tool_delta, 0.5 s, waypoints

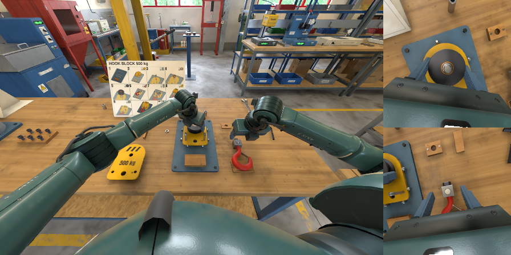R 206 398 362, 0 92 38, 100 0 1, 64. L 18 433 466, 20 92 35, 85 2 -53, 77. Base. Head -11 44. Camera 1337, 0 69 72, 100 0 0

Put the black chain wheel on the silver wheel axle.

R500500500 L501500501500500500489 B500500500
